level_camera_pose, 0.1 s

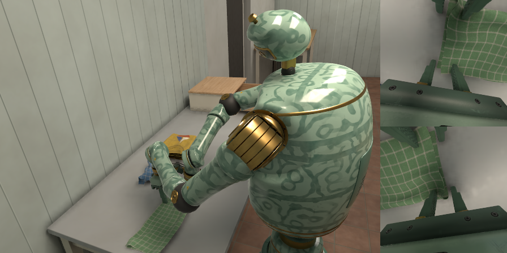R -68 764 892, -13 99 1, 43 4 90, 32. L -166 764 933, 8 99 -8, -46 -3 -89, 35. Base. Camera 1558, -4 43 90, 100 9 0
R483691473487599501543504590032 L458691483508599492454497411035 B500500500

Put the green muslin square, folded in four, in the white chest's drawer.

R483692473487599501543504590027 L458692483508599492454497411029
